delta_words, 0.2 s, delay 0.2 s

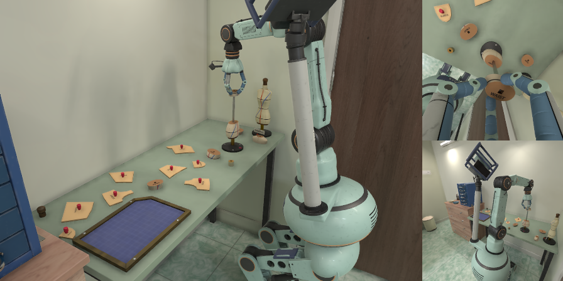R 98 343 1391, 4 100 7, 50 -8 86, 31, tips 0 -19 144, 24 10 146, -23 10 146. Base. Camera 631, 0 39 92, 100 0 0

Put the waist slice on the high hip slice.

R down 10 close 15t500501500i487498496m513499496 B500500500
